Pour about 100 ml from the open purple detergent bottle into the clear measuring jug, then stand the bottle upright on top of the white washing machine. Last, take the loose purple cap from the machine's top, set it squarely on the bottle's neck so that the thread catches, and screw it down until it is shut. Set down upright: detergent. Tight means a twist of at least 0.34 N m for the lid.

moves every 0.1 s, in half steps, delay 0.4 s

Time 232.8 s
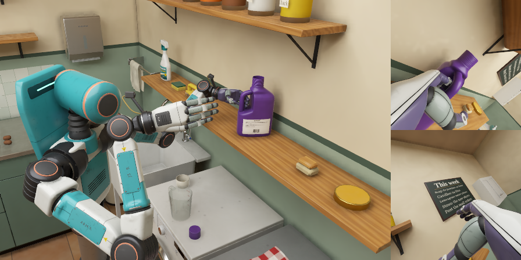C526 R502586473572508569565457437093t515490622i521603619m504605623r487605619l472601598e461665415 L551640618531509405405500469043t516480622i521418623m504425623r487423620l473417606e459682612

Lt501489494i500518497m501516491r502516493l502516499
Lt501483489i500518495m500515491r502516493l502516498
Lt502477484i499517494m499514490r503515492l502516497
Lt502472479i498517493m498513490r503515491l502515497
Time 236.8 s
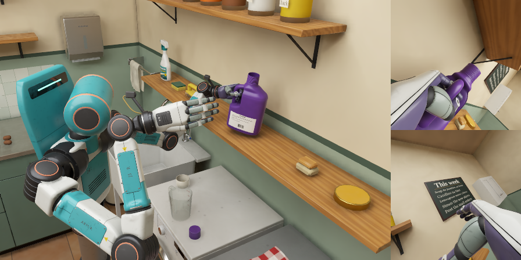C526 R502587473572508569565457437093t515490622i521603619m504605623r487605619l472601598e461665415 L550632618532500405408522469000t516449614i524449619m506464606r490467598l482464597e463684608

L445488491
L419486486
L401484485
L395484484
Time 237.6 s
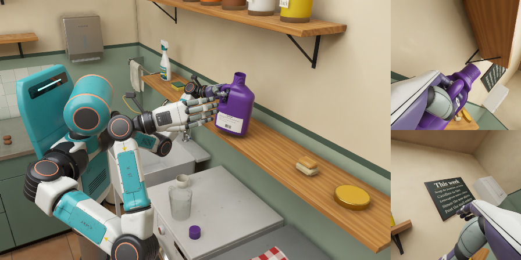C526 R502587473572508569565457437093t515490622i521603619m504605623r487605619l472601598e461665415 L532631616532500405408522468000t516449614i524449619m506464606r490468598l482464597e455692607

L399490485503502496500
L401500485
L403516486504500499500
L411536487504496503500
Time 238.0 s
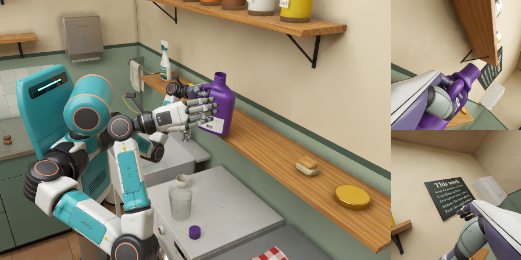C526 R502587473572508569565457437093t515490622i521603619m504605623r487605619l472601598e461665415 L511631613533500405408522468000t516449614i524449619m506464606r490468598l482464597e446699605

L420554491503494505500
L433570491505494507500e427542461
L444580493505494509500e412540459
L450586494505494509500e404534454
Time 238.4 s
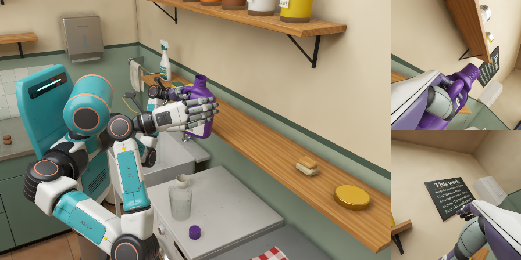C526 R502587473572508569565457437093t515490622i521603619m504605623r487605619l472601598e461665415 L489634610534501406408520467000t516449614i524449619m506464606r490468598l482464597e438706602

L452586496507492509500e407528450
L450586496506492511500
L450586494504492511500e416514445
L452586494504492511500
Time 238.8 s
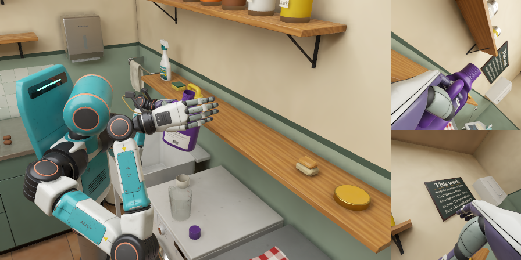C526 R502586473572508569565457437093t515490622i521603619m504605623r487605619l472601598e461665415 L476652609539505408409512462000t516449614i524449619m506464606r490467598l482464597e422715594

L450584494506492511500
L452582494506492511500
L452584494506492511500
L452584494506492513500
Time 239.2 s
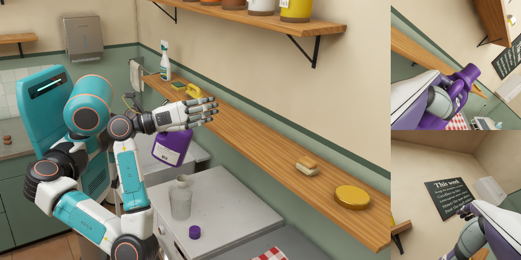C526 R502587473572508569565457437093t515490622i521603619m504605623r487605619l472601598e461665415 L466673608545511411411504455000t516449614i524449619m506464606r490467598l481463597e402720581

L450584494506490513500e470498448
L452582494508492513500e475496453
L456582495508492515500e476494460
L460578497507492521500m504510486e475492467
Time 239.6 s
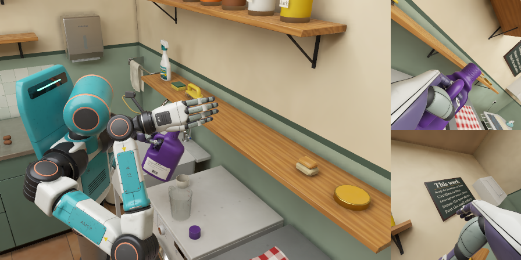C526 R502586473572508569565457437093t515490622i521603619m504605623r487605619l472601598e461665415 L455694607549517415414496449000t516449614i524449619m506464606r490467598l481463597e391722567

L464574496508492526500e476492474
L476558496510494528500e481492483
L488544498509496530500e483494491
L498526500511498530500e486494502
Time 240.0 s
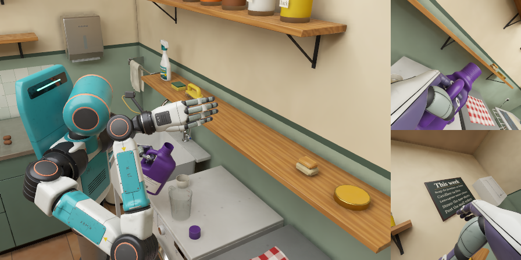C526 R502586473572508569565457437093t515490622i521603619m504605623r487605619l472601598e461665415 L446714606553524419419487443000t516449614i524449619m506464606r490467598l481462598e386721555

L504516499511498532500r500501500e488496508
L512506500511500532500r499504496e491496515
L514502500511500532500r499505494
L514498502511500532500r498506492e481488527
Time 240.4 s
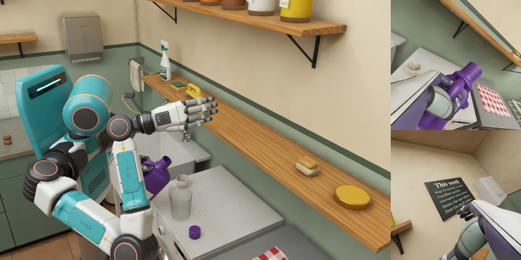C526 R502586473572508569565457437093t515490622i521603619m504605623r487605619l472601598e461665415 L442729606550538422425473439000t516449614i524449619m507464606r490466599l481461598e382720551

L512498502509500530500r498507491e468482533
L510504500507500530500t499489494r498507491e470484532
L504496501506500523500r497508490e480488525
L502488502506500513500
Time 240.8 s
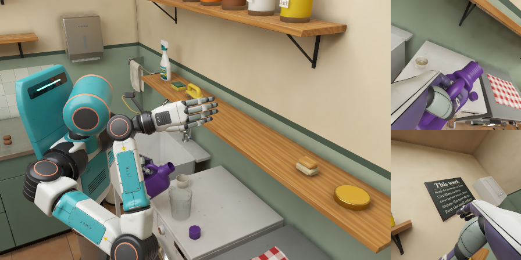C526 R502586473572508569565457437093t515490622i521603619m504605623r487605619l472601598e461665415 L444733606540551424433460438000t516449614i524450619m507464606r489467598l480460599e380719553

L500496500t499489495
L496492499
L496494499
hold
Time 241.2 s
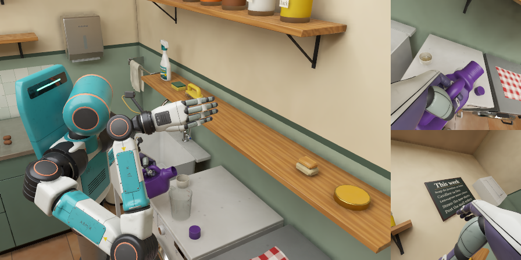C526 R502586473572508569565457437093t515490622i521603619m504605623r487605619l472601598e461665415 L446734606531558425439451437000t516449614i524450618m507464606r488468598l480460599e375716558

hold
hold
hold
L498492502506500513500e485490518
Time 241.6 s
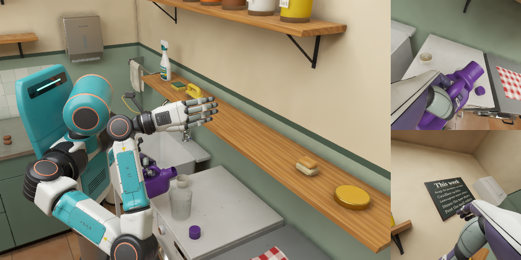C526 R502586473572508569565457437093t515490622i521603619m504605623r487605619l472601598e461665415 L446735606531558425440451437000t516449615i524451618m506464607r488468598l479459600e375716558

L498494502507500517500e475484526
L498494502507500519500e477484529
L498494502507500519500e481486527
hold
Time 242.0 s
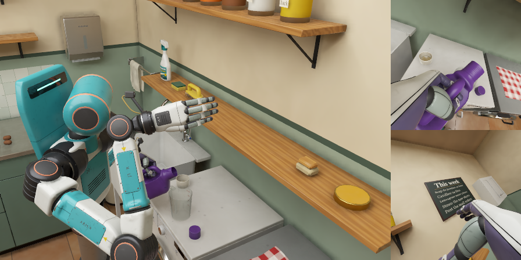C526 R502586473572508569565457437093t515490622i521603619m504605623r487605619l472601598e461665415 L446735606531558425440451437000t516449615i524451618m506464607r488468598l479459600e375716558

hold
hold
hold
L498494500506500511500e489490516
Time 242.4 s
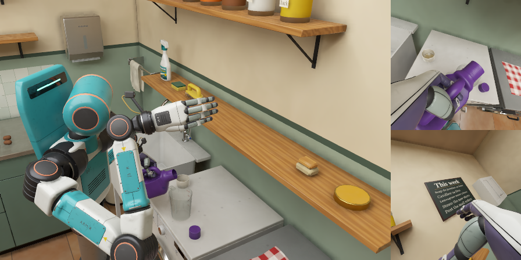C526 R502586473572508569565457437093t515490622i521603619m504605623r487605619l472601598e461665415 L446736606525562426445446436000t516449615i524451618m506464607r488468598l480459600e371713562

L500498500506500513500e484486524
hold
hold
hold
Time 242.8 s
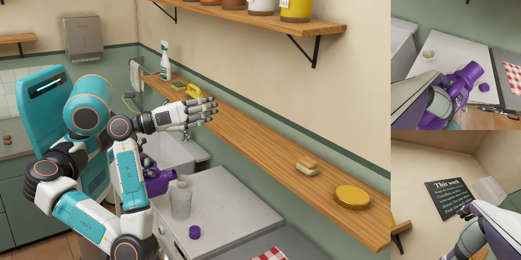C526 R502586473572508569565457437093t515490622i521603619m504605623r487605619l472601598e461665415 L446737606525562426445446436000t516449615i524451618m506464607r488468598l480459600e371713562

L500494500506500511500e491490519
L500496500506500513500
L498494502506500511500e490490521
hold
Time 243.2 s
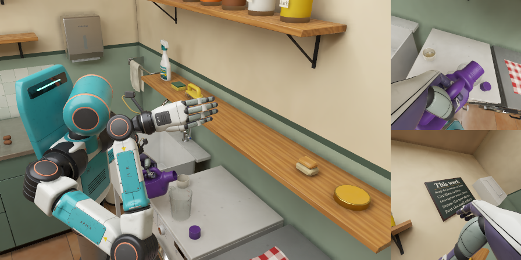C526 R502586473572508569565457437093t515490622i521603619m504605623r487605619l472601598e461665415 L446737606524563426446445436000t516449615i524451618m506464607r488468598l480459600e369712564

hold
hold
hold
L498494502506500511500e493490519
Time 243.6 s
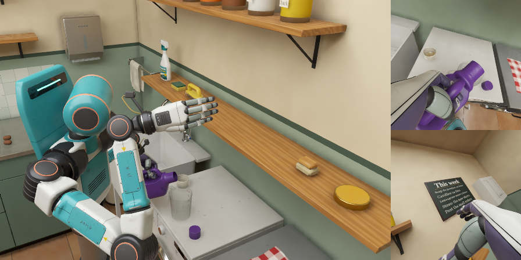C526 R502586473572508569565457437093t515490622i521603619m504605623r487605619l472601598e461665415 L447738606521565427448444435000t516449615i524451618m506464607r488468598l480459600e368711566

L498494502506500513500
L498492502e492488523
Le495490517
hold
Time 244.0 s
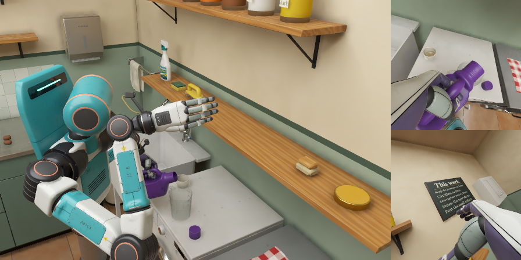C526 R502586473572508569565457437093t515490622i521603619m504605623r487605619l472601598e461665415 L447738606521565427448444435000t516449615i524451618m506464607r488468598l480459600e368710566

hold
L500492500506500511500
L500492500506500515500
L500490502
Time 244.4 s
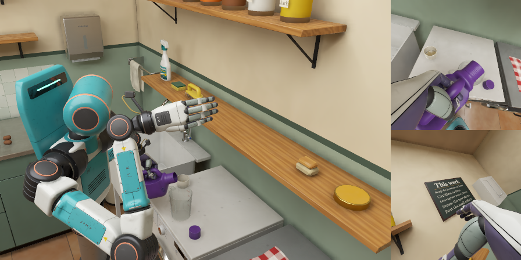C526 R502586473572508569565457437093t515490622i521603619m504605623r487605619l472601598e461665415 L447739606520565427450443435000t516449615i524451618m506464607r488468598l479459600e366709568

hold
hold
hold
L498490500506500511500
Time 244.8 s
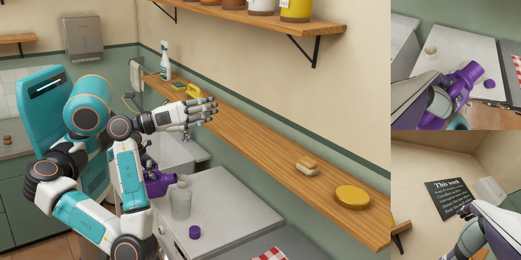C526 R502586473572508569565457437093t515490622i521603619m504605623r487605619l472601598e461665415 L447739606518566427452441435000t516449615i524451618m506464607r488468598l479459600e367709569

L500492500508500513500
L500492502506502511500
hold
hold
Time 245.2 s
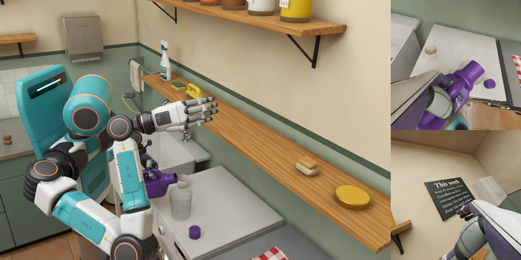C526 R502586473572508569565457437093t515490622i521603619m504605623r487605619l472601598e461665415 L447739606517566427452441435000t516449615i524451618m506464607r488468598l479459600e367709570

L500490500506500511500e496490522
L500490500506500513500e493486529
L500490502506500511500e494488523
hold
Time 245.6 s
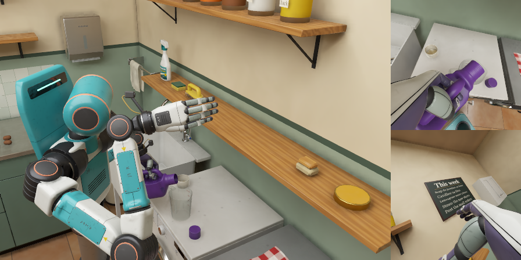C526 R502586473572508569565457437093t515490622i521603619m504605623r487605619l472601598e461665415 L447739606515567427453440435000t516449615i524451618m506464607r488468598l479459600e367709571

hold
hold
L498492500506500511500e496490524
L500492500506500513500e495484532
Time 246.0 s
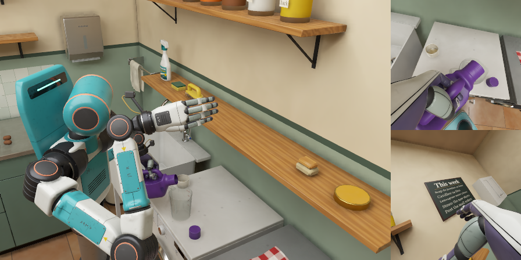C526 R502586473572508569565457437093t515490622i521603619m504605623r487605619l472601598e461665415 L448739606513568428455439434000t516449615i524451618m506464607r488468598l479459600e366707573

hold
L500490502505500509500
hold
hold
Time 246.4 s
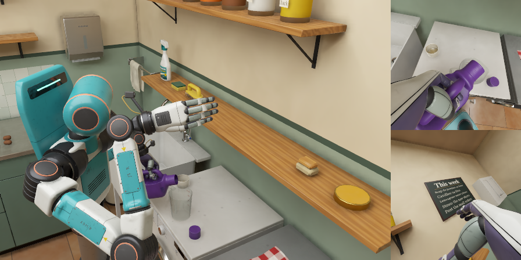C526 R502587473572508569565457437093t515490622i521603619m504605623r487605619l472601598e461665415 L448740605512569428456439434000t516449615i524451618m506464607r488467598l479459600e366707574

hold
hold
hold
hold
